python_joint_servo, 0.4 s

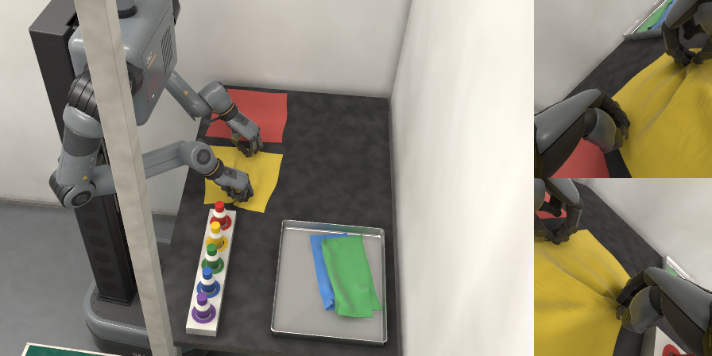R joints -22 14 -55 105 -36 -52 48, 316 5 15, 0 0 -100, 97 25 0, 2, tips 18 41 119, 25 59 123, 6 60 122, -13 40 61. L joints -40 29 -32 119 -22 -38 41, 299 194 15, 0 -1 -100, -100 9 0, 0, tips 18 -47 117, 24 -57 123, 6 -62 121, -13 -40 62. Torso joints 794. Base. Camera 650 -1233 1492, -13 66 -74, 98 22 2
right.servo_j([-0.389, 0.253, -0.968, 1.834, -0.631, -0.915, 0.838])
right.gripper.move(0.002)
right.move_thumb(0.018, 0.041, 0.119)
right.move_index(0.025, 0.059, 0.123)
right.move_middle(0.006, 0.060, 0.122)
right.move_ring(-0.013, 0.040, 0.061)
left.servo_j([-0.697, 0.511, -0.564, 2.074, -0.382, -0.661, 0.719])
left.gripper.move(0.000)
left.move_thumb(0.018, -0.047, 0.117)
left.move_index(0.024, -0.057, 0.123)
left.move_middle(0.006, -0.062, 0.121)
left.move_ring(-0.013, -0.040, 0.062)
torso.move(0.794)
base.move(0.000, 0.000, 0.000)

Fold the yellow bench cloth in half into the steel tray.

right.servo_j([-0.388, 0.252, -0.968, 1.834, -0.629, -0.917, 0.836])
right.gripper.move(0.000)
right.move_thumb(0.019, 0.054, 0.114)
right.move_index(0.024, 0.046, 0.119)
right.move_middle(0.006, 0.049, 0.119)
right.move_ring(-0.013, 0.041, 0.058)
left.servo_j([-0.696, 0.511, -0.564, 2.073, -0.380, -0.662, 0.718])
left.move_thumb(0.018, -0.048, 0.119)
left.move_index(0.024, -0.052, 0.122)
left.move_middle(0.006, -0.058, 0.122)
left.move_ring(-0.013, -0.040, 0.064)
